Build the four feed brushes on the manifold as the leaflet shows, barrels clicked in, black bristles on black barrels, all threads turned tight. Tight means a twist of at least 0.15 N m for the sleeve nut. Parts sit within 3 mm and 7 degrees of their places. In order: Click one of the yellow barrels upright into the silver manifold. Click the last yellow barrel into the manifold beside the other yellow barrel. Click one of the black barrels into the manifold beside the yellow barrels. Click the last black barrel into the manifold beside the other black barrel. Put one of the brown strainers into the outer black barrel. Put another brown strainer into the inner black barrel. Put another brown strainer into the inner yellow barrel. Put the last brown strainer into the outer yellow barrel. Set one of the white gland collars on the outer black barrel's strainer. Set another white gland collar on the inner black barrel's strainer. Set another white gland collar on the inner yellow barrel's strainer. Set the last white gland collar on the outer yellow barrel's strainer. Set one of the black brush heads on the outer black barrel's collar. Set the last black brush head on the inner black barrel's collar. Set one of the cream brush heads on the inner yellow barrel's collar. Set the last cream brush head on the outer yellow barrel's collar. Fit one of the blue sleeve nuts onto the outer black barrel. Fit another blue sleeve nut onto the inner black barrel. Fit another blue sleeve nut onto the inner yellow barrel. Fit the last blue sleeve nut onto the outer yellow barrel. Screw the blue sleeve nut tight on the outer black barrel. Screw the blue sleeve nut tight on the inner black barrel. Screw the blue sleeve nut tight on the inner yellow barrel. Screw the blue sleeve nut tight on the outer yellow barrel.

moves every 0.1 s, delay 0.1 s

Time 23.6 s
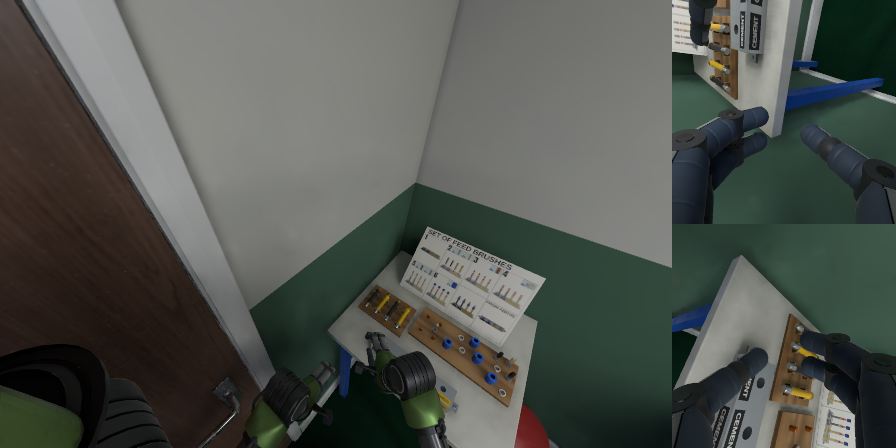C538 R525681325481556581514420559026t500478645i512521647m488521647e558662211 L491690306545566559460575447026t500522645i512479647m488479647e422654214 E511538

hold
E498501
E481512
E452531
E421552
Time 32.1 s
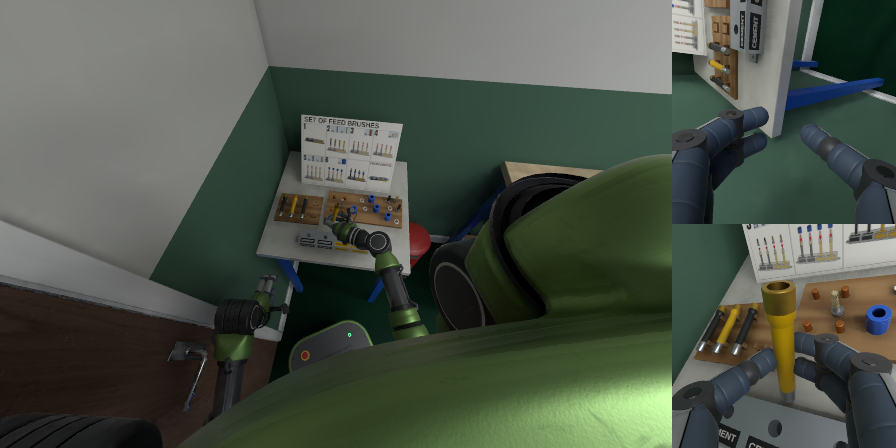C560 R499678355470546584594526519009t500487643i512513646m488513646e552648229 L446681294505566575496575434026t500522645i512479647m488479647e441645179 E478560

R521498463523506490500
R515503470520505489500
R509508478517505488500t500527484i500474486m500474486
R504511486513506489500
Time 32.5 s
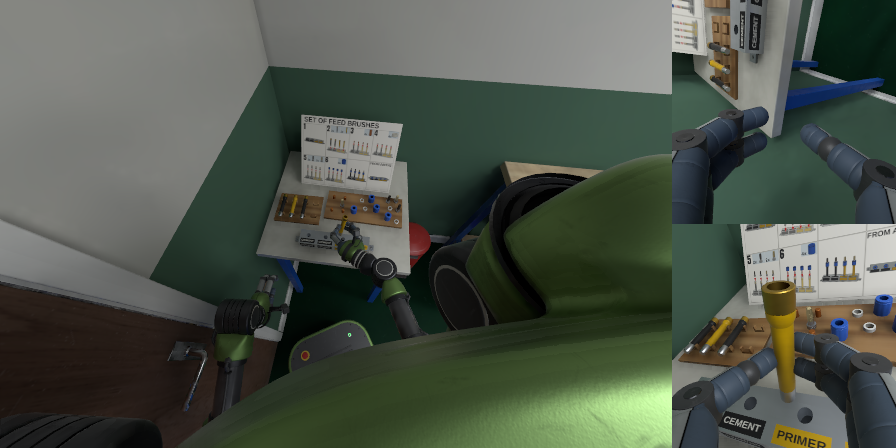C560 R505678345480528594598511518009t500487643i512513646m488513646e558642217 L446681294505566575496575434026t500522645i512479647m488479647e441645179 E478560

R502511492509506490500
R501509496505505493500
hold
R500502499501501498500
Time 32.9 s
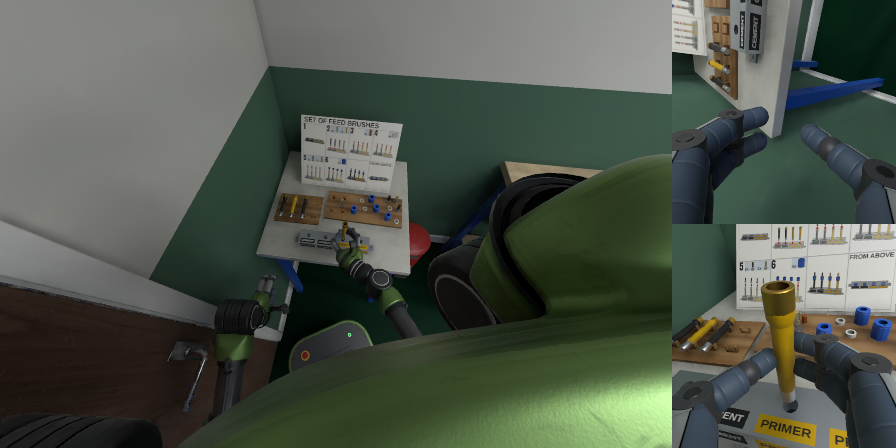C560 R506681343487522597599501513009t500487643i512513646m488513646e565641218 L446681294505566575496575434026t500522645i512479647m488479647e440645179 E478560

R499500500
hold
hold
R500501500499500499500
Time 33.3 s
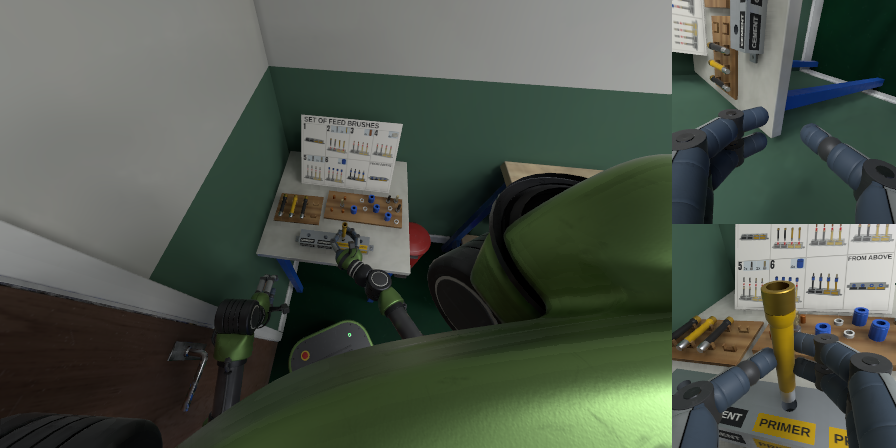C560 R505681343488521597599500513009t500487643i512513646m488513646e566641218 L446681294505566575496575434026t500522645i512479647m488479647e441645179 E478560

R500502501498500499500
R500503501497500498500
R499504501
R499506501498500498500
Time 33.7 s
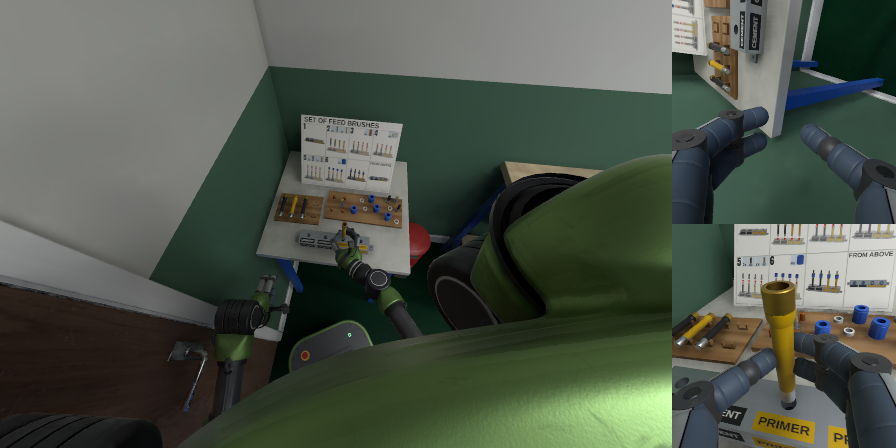C560 R505682343488524596599499513009t500487643i512513646m488513646e565641219 L446681294505566575496575434026t500522645i512479647m488479647e440645179 E478560

R499508500498500499500
R500510500
R500512500
hold
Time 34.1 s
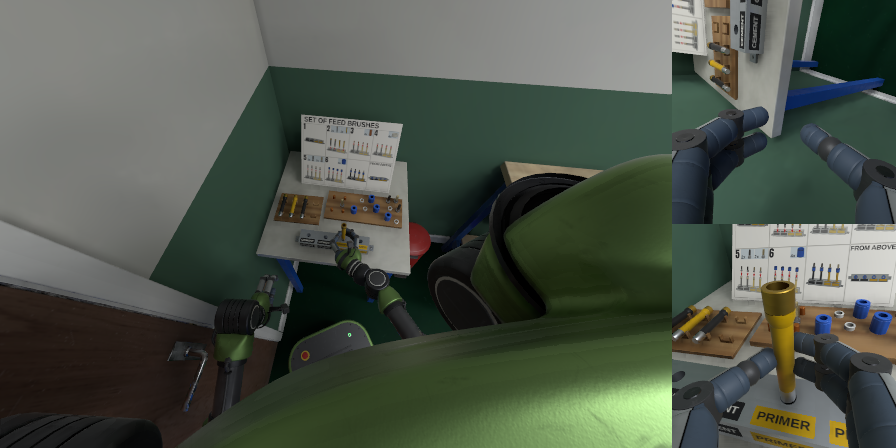C560 R505685344488525596599498513009t500487643i512513646m488513646e565642220 L446681294505566575496575434026t500522645i512479647m488479647e440645179 E478560

R500505500t500527485m500473486
hold
hold
hold
R500505500
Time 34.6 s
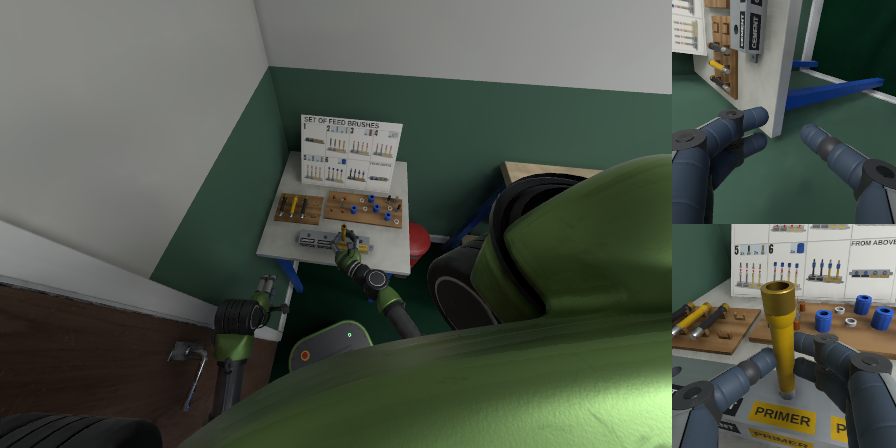C560 R505687344488525596599498513009t500487643i512513646m488513646e565642220 L446681294505566575496575434026t500522645i512479647m488479647e440645179 E478560

R500510500
R500514500
R500516500
R501515500
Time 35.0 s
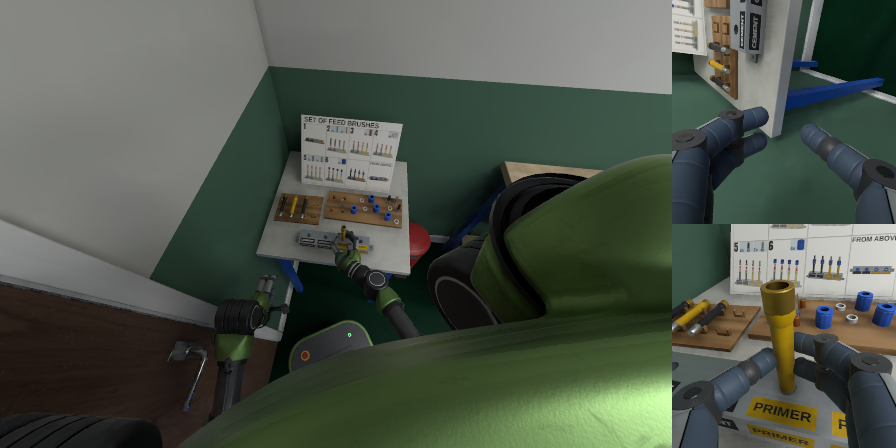C560 R505689344488525596599498513009t500487643i512513646m488513646e564643221 L446681294505566575496575434026t500522645i512479647m488479647e440645179 E478560

R501516499
R501510500
R501506499
R501503499t500529483i500475487m500475487
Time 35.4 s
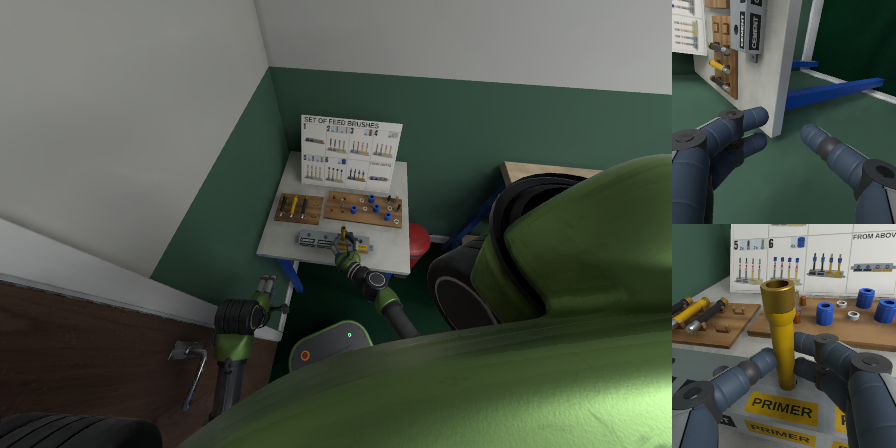C560 R505691344488524596599498513009t500487643i512513646m488513646e564643222 L446681294505566575496575434026t500522645i512479647m488479647e440645180 E478560

R501501499
R501499499
R501497499
hold
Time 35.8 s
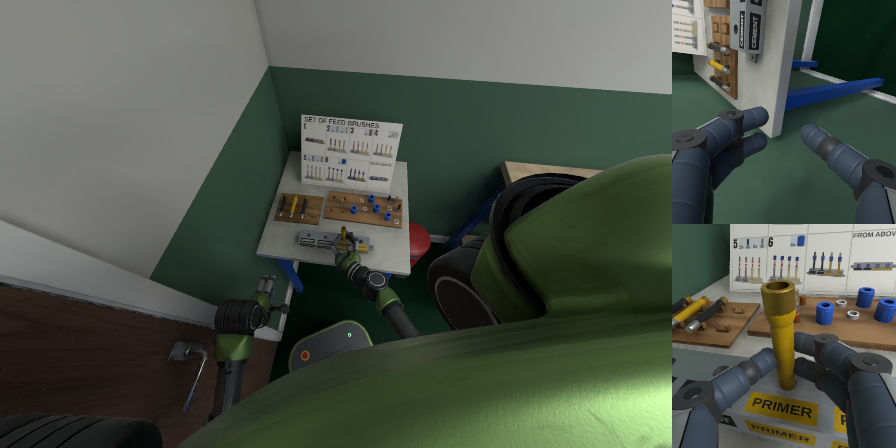C560 R505690344488525596599498513009t500487643i512513646m488513646e564643221 L446681294505566575496575434026t500522645i512479647m488479647e441645179 E478560

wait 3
Rt500515493i500487495m500487495
Rt500501500i500499500m500499500
Rt500499500i500501500m500501500
R500498500t500498500i500502500m500503500
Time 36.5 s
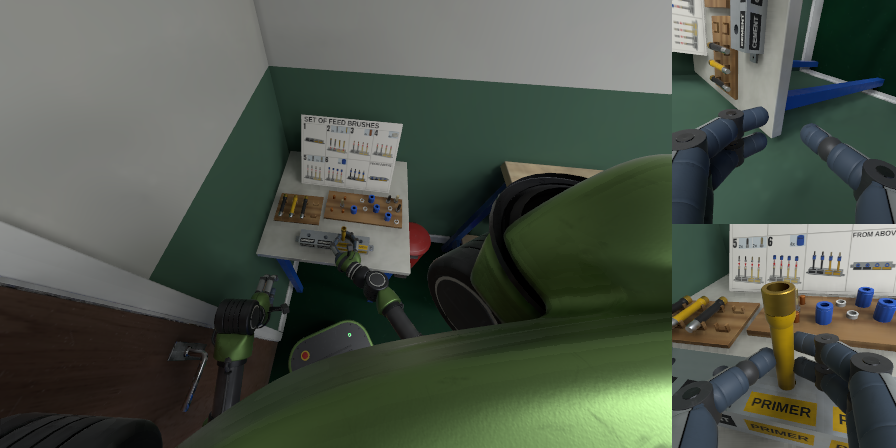C560 R505690343488526596599498513012t500485644i512514647m488514647e564642221 L446681294505566575496575434026t500522645i512479647m488479647e440645179 E478560

Rt500497499i500503499m500503499
R500499499500499500500i500503500m500504500
R501498491t500498500i500503500m500503500
R503496481500500500500t500498501i500504500m500503500
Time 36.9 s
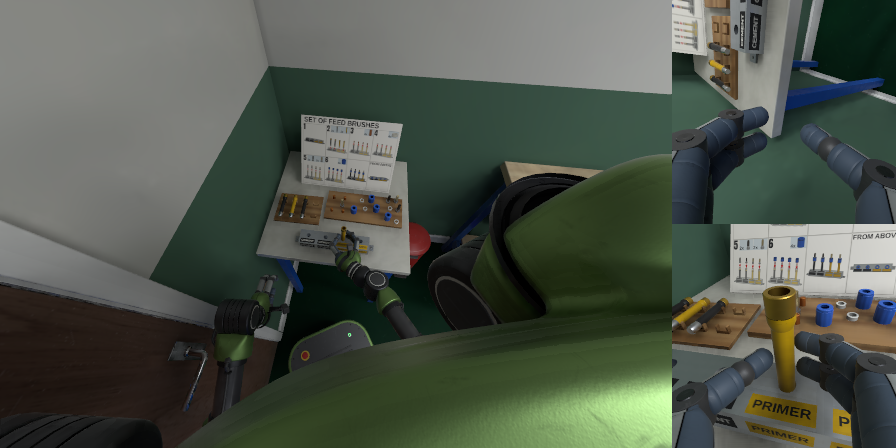C560 R505690343488525596599498513019t500482643i512517646m488518646e565642220 L446681294505566575496575434026t500522645i512479647m488479647e441645179 E478560

R503493472t500497501i500503500m500503500
R502491467498499501500t500497501
R496490473496497503500
R488491482493494506500t500498501i500501500
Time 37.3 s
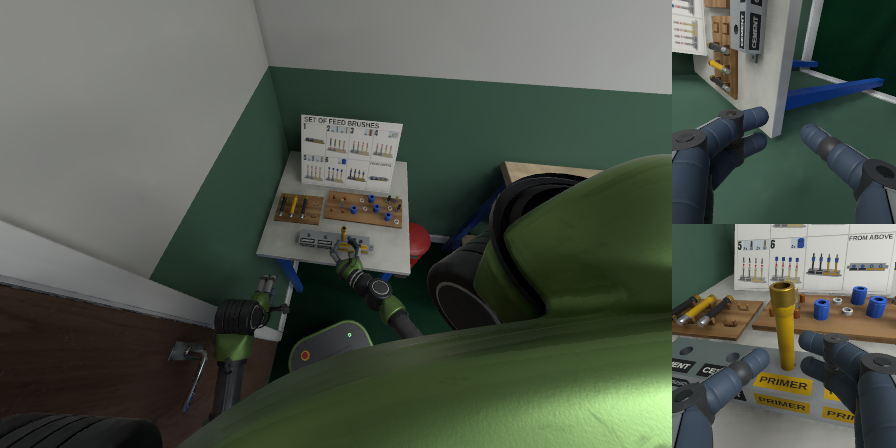C560 R505687334486527595599499514024t500479645i512520646m488521646e573637217 L446681294505566575496575434026t500522645i512479647m488479647e440645179 E478560

R480493492490492507500
R473494499488491508500
R468496506485490507500
R465497512484490507500
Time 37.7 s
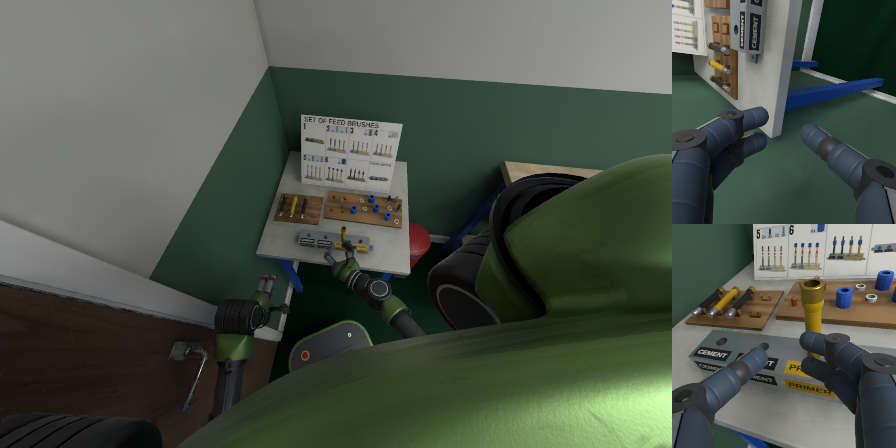C560 R497685332475537590597510523026t500478645i512521646m488521646e573638218 L446681294505566575496575434026t500522645i512479647m488479647e440645179 E478560

R463499520481491506500
R462501528479493505500
R462502537477494503500
R462504543475496501500
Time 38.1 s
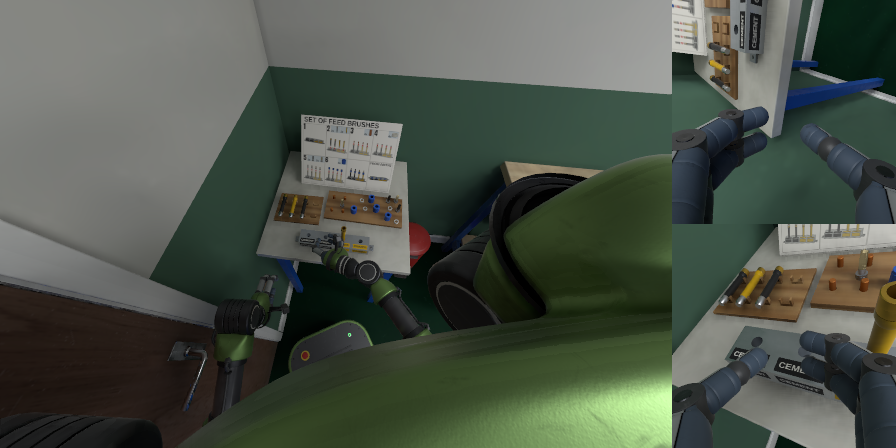C560 R484685340464553577593522528026t500478645i512521646m488521646e564646229 L446681294504566575496575434026t500522645i512479647m488479647e440645179 E478560

R461505550473498500500
R461506555472501498500
R460506558470503495500
R460506560468505493500
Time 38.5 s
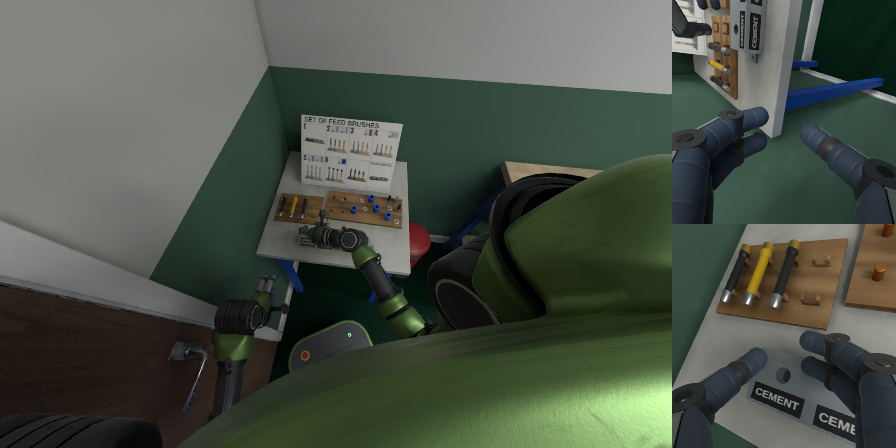C560 R471688357465574557594528521026t500478645i512521646m488521646e549654253 L446681294504566575496575434026t500522645i512479647m488479647e441645179 E478560

R459505561466507490500
R460505561465508488500
R462505557466509486500
R467505550468510485500
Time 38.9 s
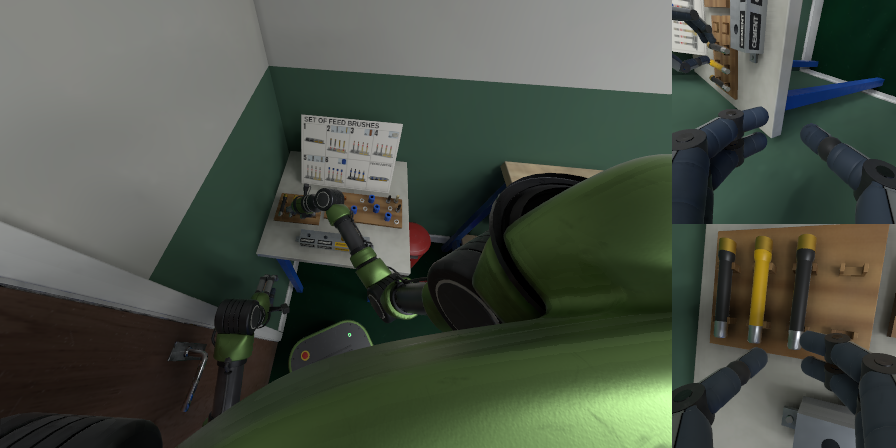C560 R459692376479594526598521504026t500478645i512521646m488521646e530649287 L446681294504566575496575434026t500522645i512479647m488479647e441645179 E478560

R474504538473509486500
R482504527478508487500
R489503517483506490500
R493503510487505492500
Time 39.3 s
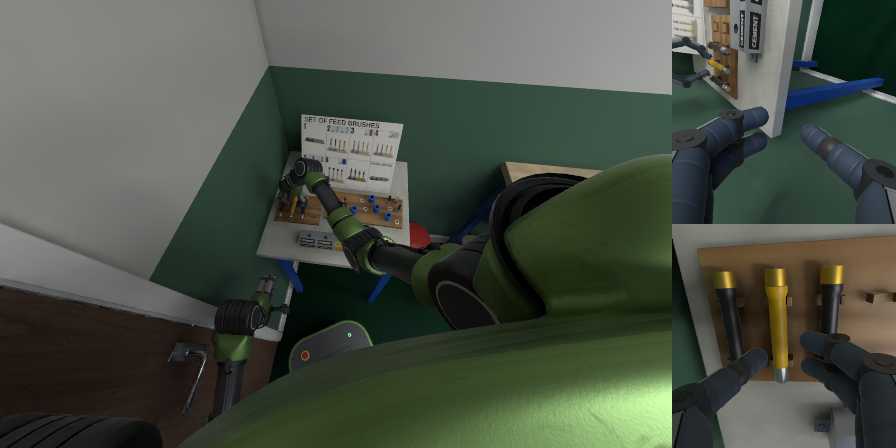C560 R452694386495600500599505491026t500478645i512521646m488521646e516635310 L446681293505566575496575434026t500522645i512479647m488479647e441645178 E478560

hold
hold
hold
hold
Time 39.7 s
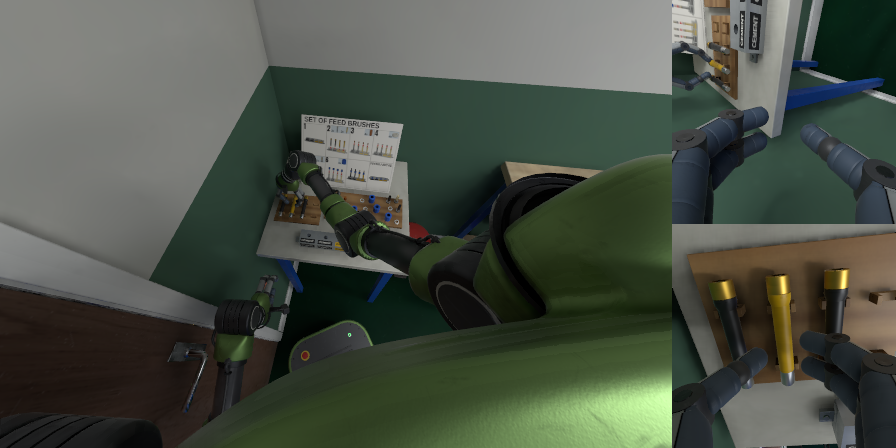C560 R451694387499600493599500488026t500478645i512521646m488521646e513630315 L446681293505566575496575434026t500522645i512479647m488479647e441645178 E478560

hold
R501508500
R501516500
R501521500
R501519500
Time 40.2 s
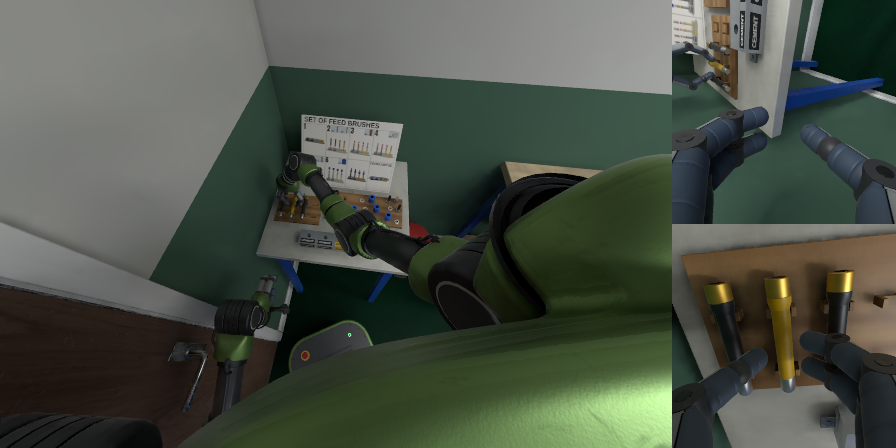C560 R451699387499600493599500488026t500478645i512521646m488521646e513630315 L446681293505566575496575434026t500522645i512479647m488479647e441645178 E478560

R501513499
hold
hold
hold
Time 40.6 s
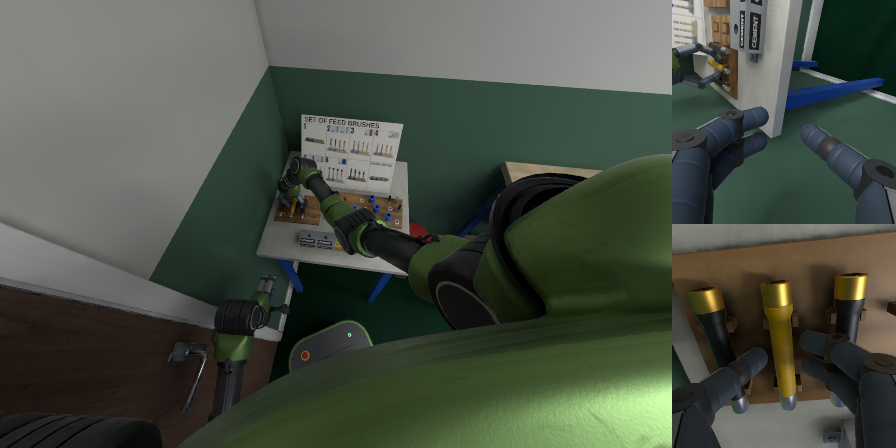C560 R451702387499600493599500488026t500478645i512521646m488521646e512629316 L446681293505566575496575434026t500522645i512479647m488479647e441645178 E478560

hold
Rt500504500i500496500m500496500
Rt500505500
Rt500505500i500496500m500496500
Rt500505500i500496500m500495500
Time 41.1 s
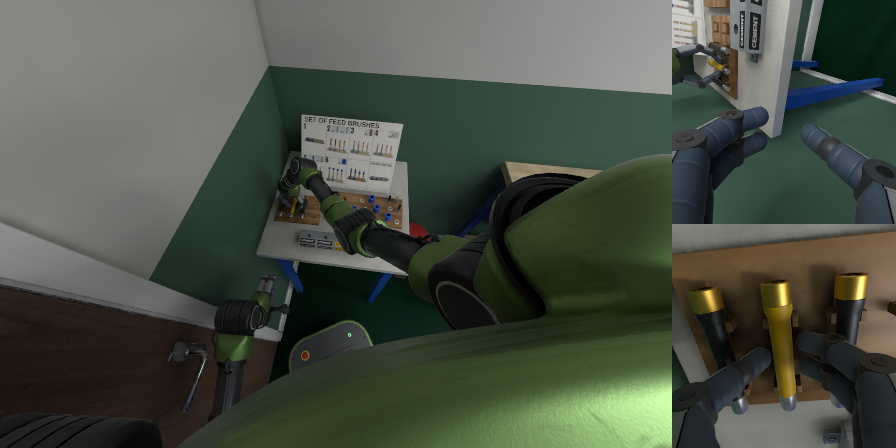C560 R451702387499600493599500488018t500482645i512517646m488517646e512629316 L446681293505566575496575434026t500522645i512479647m488479647e441645178 E478560

Rt500505500i500496500
Rt500505500i500496500m500495500
Rt500501500i500499500m500499500
Rt500512494i500491496m500490496
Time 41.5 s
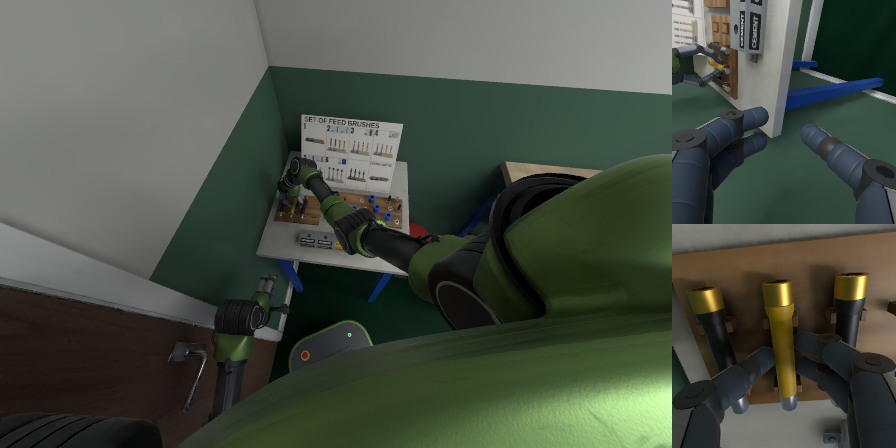C560 R451702387499600493599500488013t500485646i512515647m488515647e512629316 L446681293505566575496575434026t500522645i512479647m488479647e441645178 E478560

Rt500524486i500481491m500481491
Rt500532480i500475487m500474487
R501497500t500530481
R501489500t500529483i500475488m500474487
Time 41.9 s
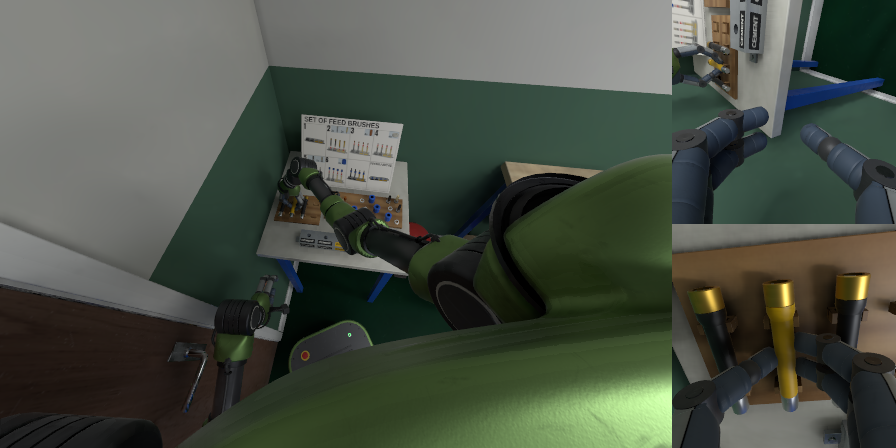C560 R451702387499600493599500488009t500488644i512514646m488514646e512629316 L446681293505566575496575434026t500522645i512479647m488479647e441645178 E478560

R501481499501500501500
R504477498507498506500
R510477495514496513500
R525477490521495520500
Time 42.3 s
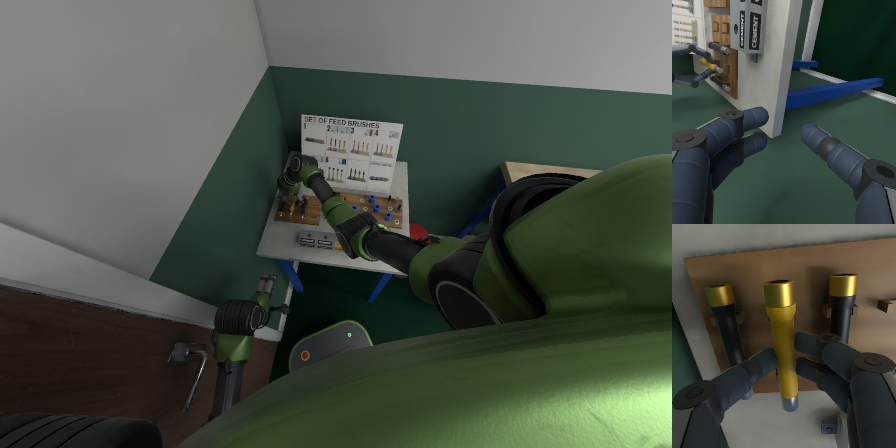C560 R452696387493600500599507490009t500488644i512514646m488514646e516634311 L447681293505566575496575434026t500522645i512479647m488479647e441645178 E478560

R539475485527495524500
R553474480533496524500
R561472477537499522500
R565470475540502518500
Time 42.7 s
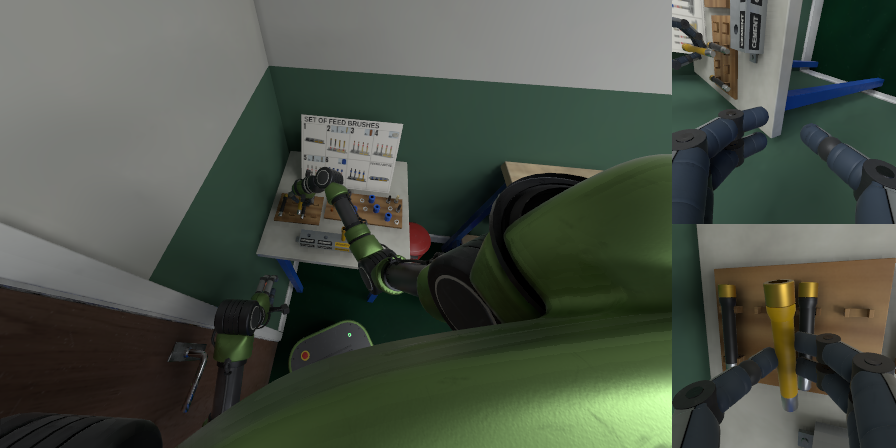C560 R465688383468589531594533502009t500488644i512514646m488514646e534650287 L446681293505566575496575434026t500522645i512479647m488479647e441645178 E478560

R565468474540505513500
R565468473539508509500
R563468472537510506500
R561472471535513502500
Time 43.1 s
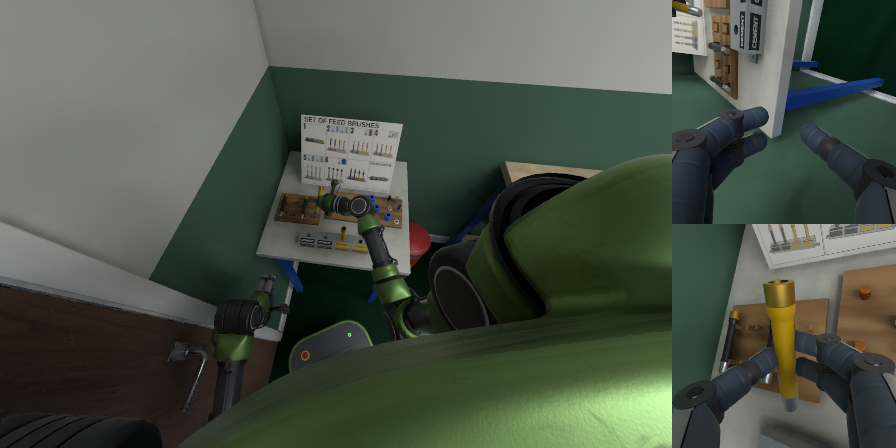C560 R486677376461563567590542513009t500488644i512514646m488514646e545654257 L446681294505566575496575434026t500522645i512479647m488479647e441645179 E478560

R558476469533515499500
R552484466529516496500
R546491464526517493500
R539498462522517490500
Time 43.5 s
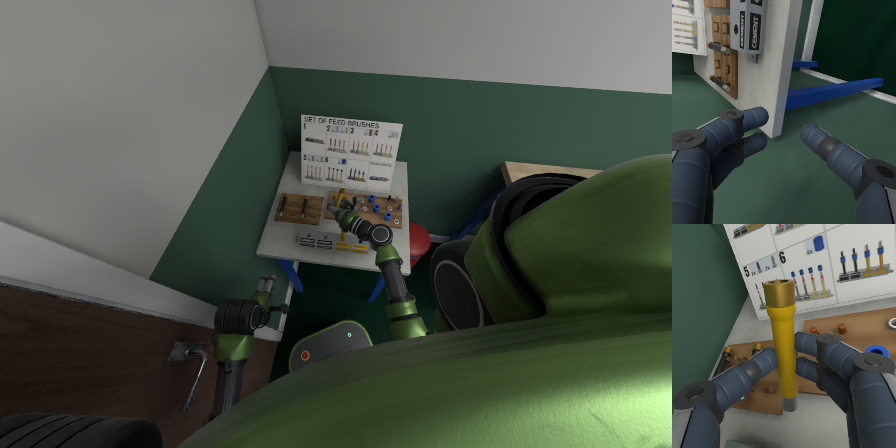C560 R504670366475536590593536511009t500488644i512514646m488514646e549650234 L446681294505566575496575434026t500522645i512479647m488479647e441645179 E478560

R534503461518516488500
R531505460515514487500
R529506460513512487500
R527509461511510486500t500528484i500474487m500473486
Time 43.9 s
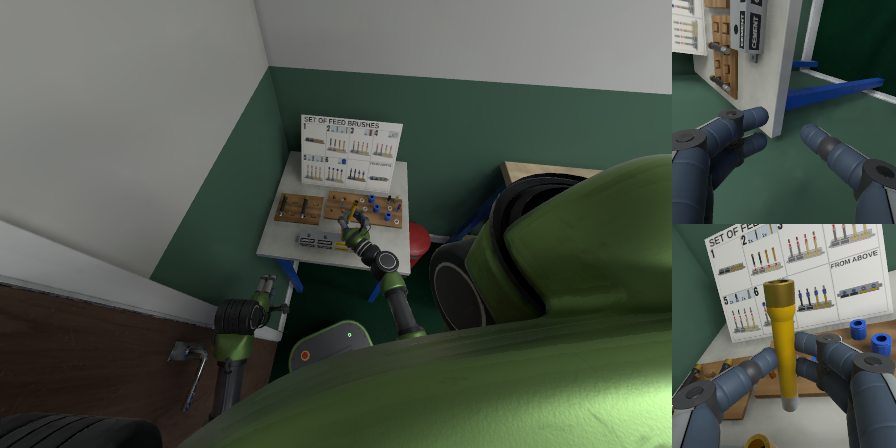C560 R515671354494521598598522501009t500488644i512514646m488514646e555643218 L446681294505566575496575434026t500522645i512479647m488479647e441645179 E478560

R524512463509507486500
R519517469508505486500
R513521476507503487500
R508522485506501489500
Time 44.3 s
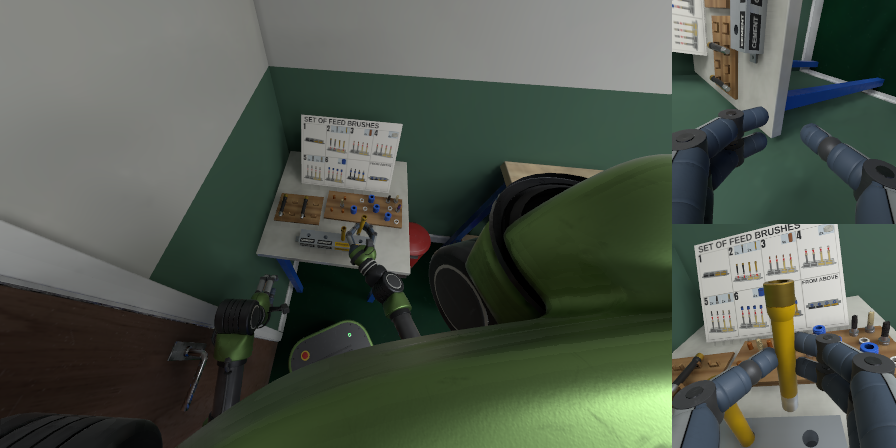C560 R521676343503511599600507496009t500488644i512514646m488514646e559638211 L446681294505566575496575434026t500522645i512479647m488479647e440645179 E478560

R504521492504500492500
R502514497503500495500
hold
hold
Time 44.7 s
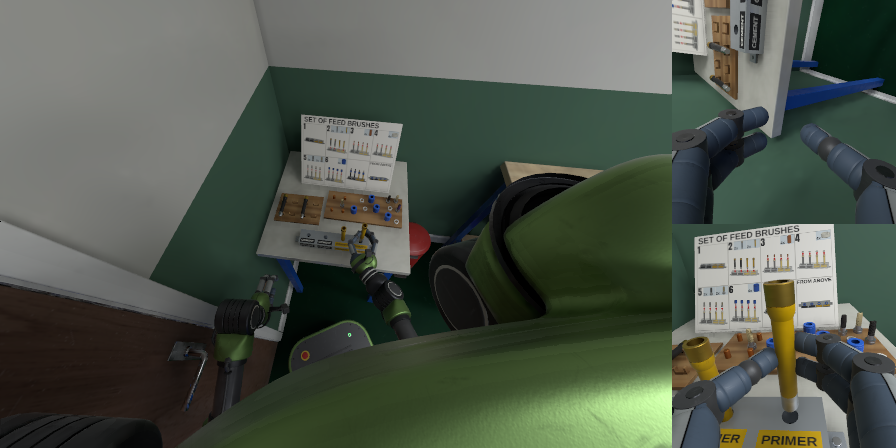C560 R523681341504507600600500496009t500488644i512514646m488514646e559638211 L446681294505566575496575434026t500522645i512479647m488479647e440645179 E478560

hold
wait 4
R499501501
hold
hold
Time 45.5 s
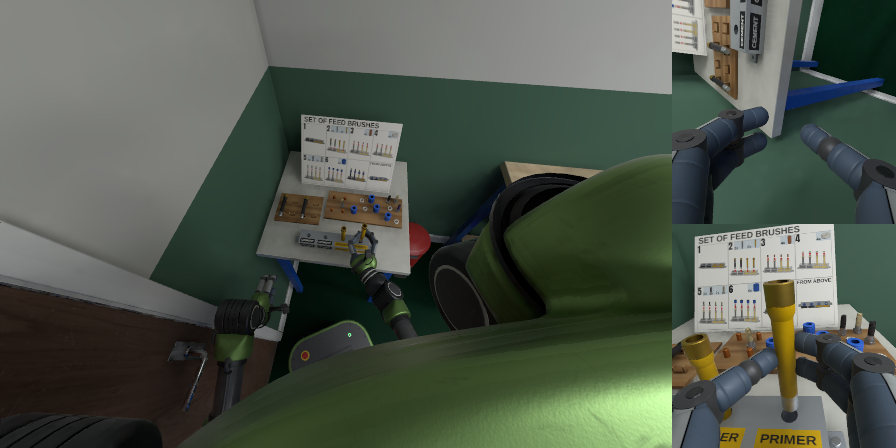C560 R522681341504507600600500496009t500488644i512514646m488514646e559638211 L446681294505566575496575434026t500522645i512479647m488479647e440645179 E478560

R500500500
Rt500527485
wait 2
R500505500
R499510501499500500500
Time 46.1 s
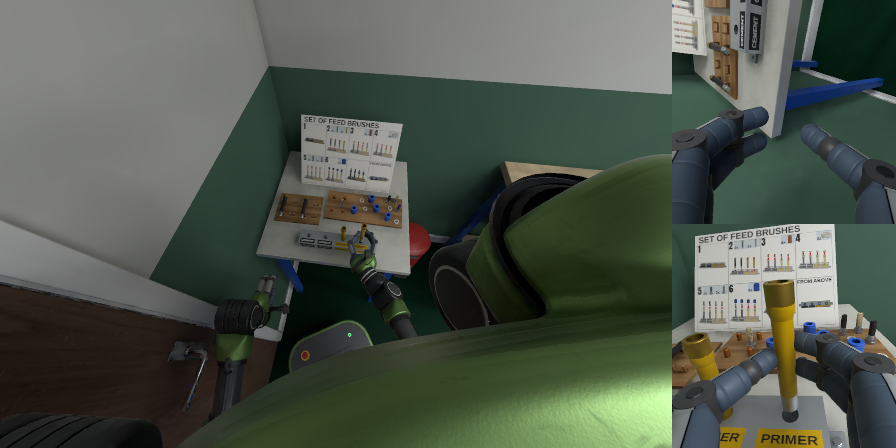C560 R522682341504507600600499496009t500488644i512514646m488514646e559638211 L446681294505566575496575434026t500522645i512479647m488479647e440645179 E478560

R499515501
R499515501
R500511501
R500506500
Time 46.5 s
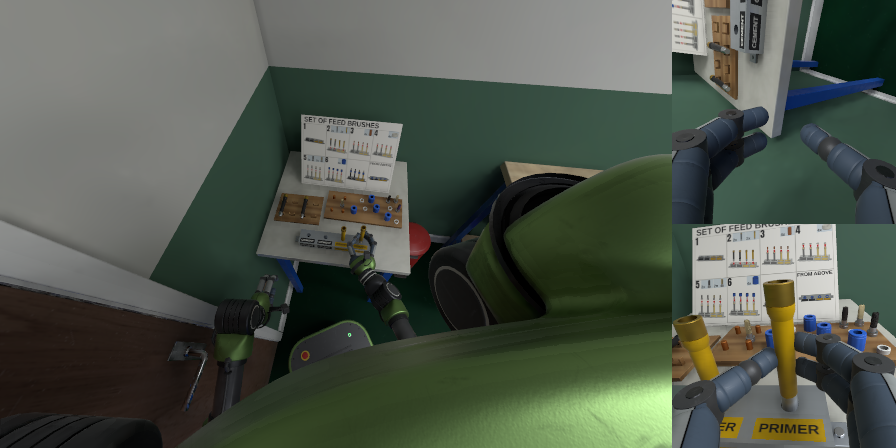C560 R522686341504508600600499496009t500488644i512514646m488514646e559639213 L446681294505566575496575434026t500522645i512479647m488479647e440645179 E478560

hold
hold
hold
R500505500
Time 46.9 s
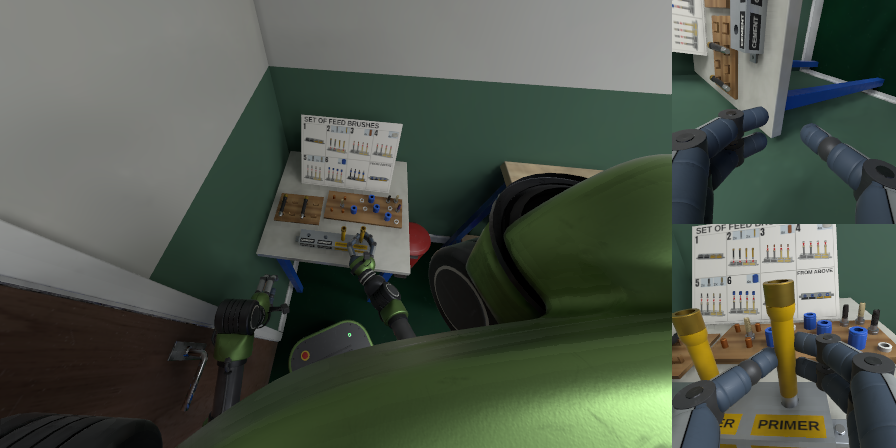C560 R522687341504507600600499496009t500488644i512514646m488514646e559640214 L446681294505566575496575434026t500522645i512479647m488479647e440645179 E478560

R500510500
R500514500
R500517500
R500516500
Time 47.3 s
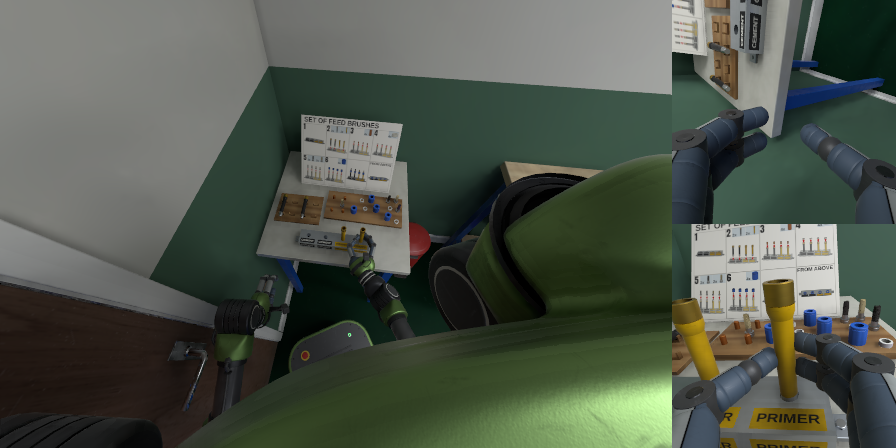C560 R522689342504507600600499496009t500488644i512514646m488514646e558641215 L446681294505566575496575434026t500522645i512479647m488479647e440645179 E478560

R501516500
R501513500t500529482i500476488m500475488
R501506500
R501503500
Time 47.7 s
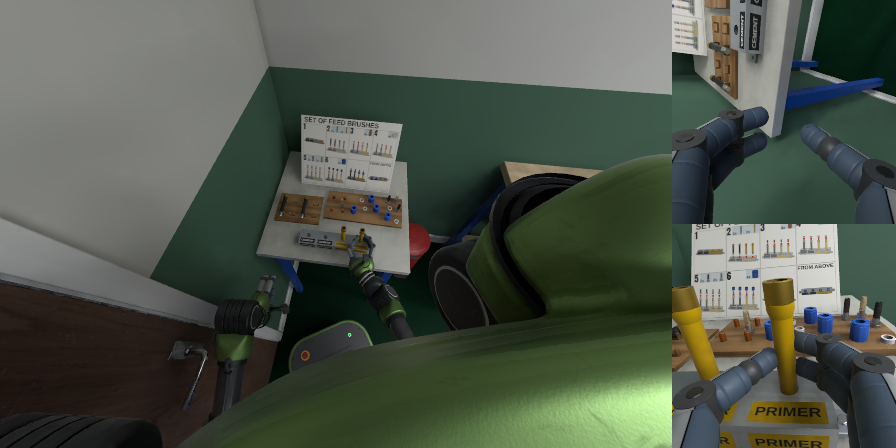C560 R522691342504506600600499496009t500488644i512514646m488514646e558641217 L446681294505566575496575434026t500522645i512479647m488479647e440645180 E478560

R501501500
R501499500
R500497500
R500497500
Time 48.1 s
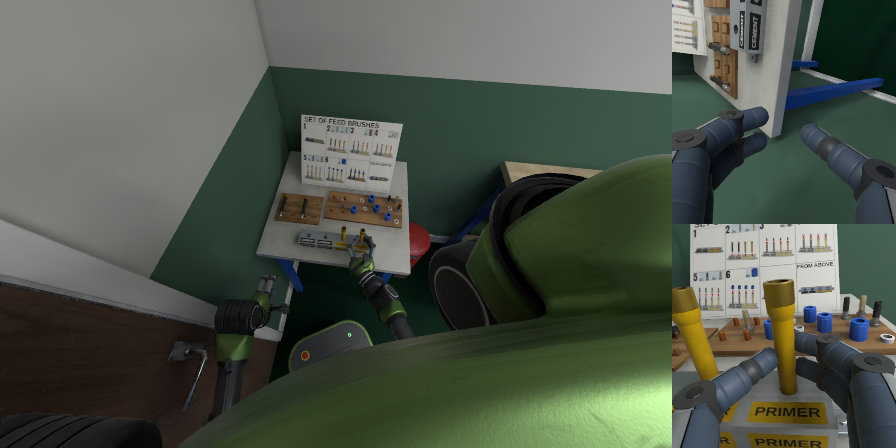C560 R522691341504508600600499496009t500488644i512514646m488514646e558641215 L446681294505566575496575434026t500522645i512479647m488479647e441645179 E478560

hold
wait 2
Rt500516493i500487495m500487495
Rt500499500i500499500m500499500
Rt500499500i500501500m500501500
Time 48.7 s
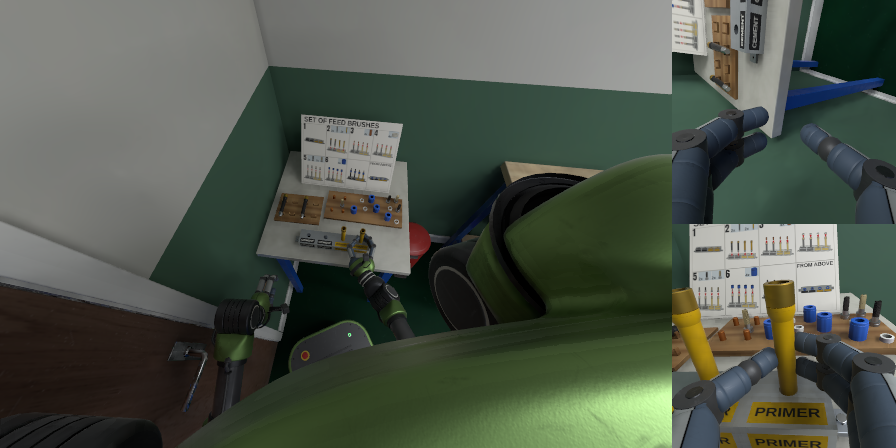C560 R522691341504508600600499496011t500487644i512515646m488515647e558640215 L446681294505566575496575434026t500522645i512479647m488479647e440645179 E478560

Rt500498500i500502500m500502500
Rt500497500i500503500m500503500
R500500498t500497500i500504500m500504500
R500500493
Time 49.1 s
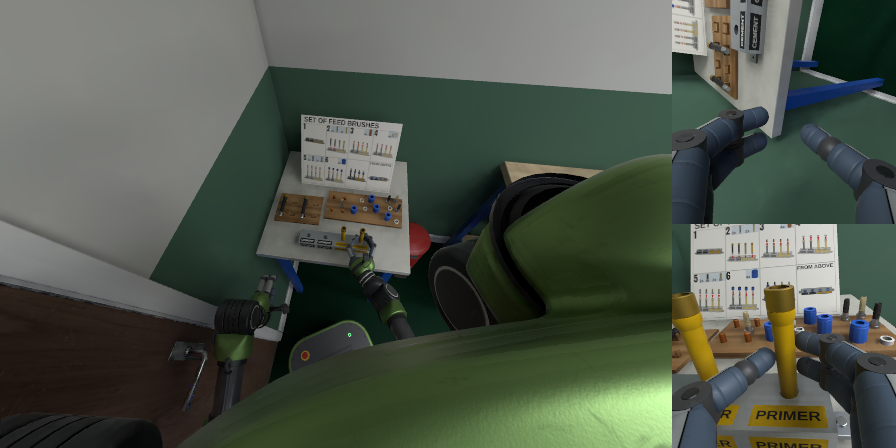C560 R522690341504507600600500496018t500483644i512518646m488518647e558640215 L446681294505566575496575434026t500522645i512479647m488479647e440645179 E478560

R500500486t500497500
R499499478t500496501
R499499474i500501500m500501500
R497498475498499501500
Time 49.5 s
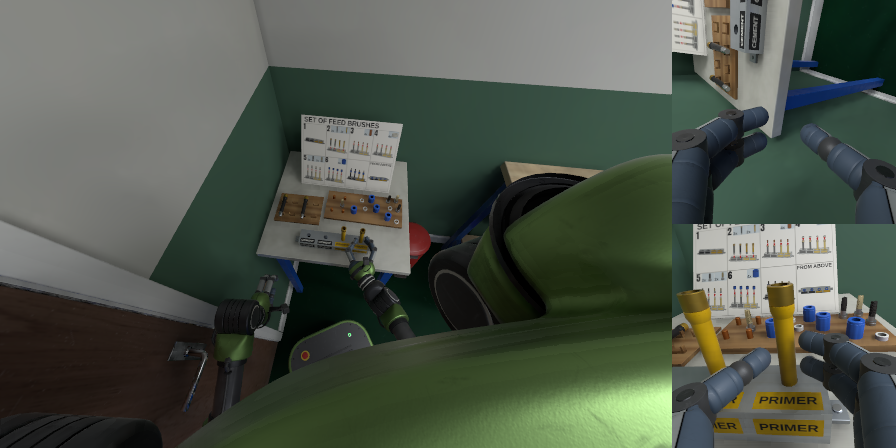C560 R522690336504508600600500496024t500479645i512520646m488520647e565638213 L446681294505566575496575434026t500522645i512479647m488479647e441645179 E478560

R495498479496497503500
R488497487493495506500t500499500
R482496493490492508500
R475495498488491510500
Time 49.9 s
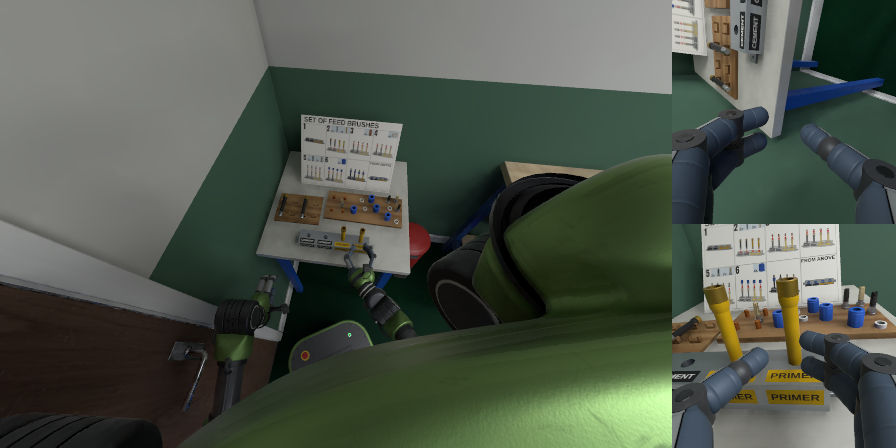C560 R518689330498514599600505501025t500478645i512521646m488521647e572635212 L446681294505566575496575434026t500522645i512479647m488479647e440645179 E478560

R472496500487490510500
R468497501487490511500
R467496503488489511500
R465496504487489511500
